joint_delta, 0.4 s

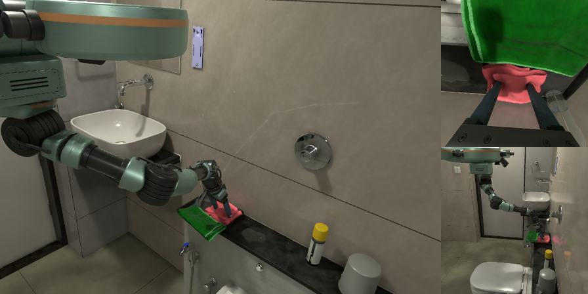R joints 66 72 -105 81 60 -51 31, 580 -183 598, 42 -4 -91, 8 100 -1, 58. Torso joints 397. Camera -201 -700 1293, 74 52 -42, 60 -80 7

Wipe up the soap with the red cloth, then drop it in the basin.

R499498500496504502496499
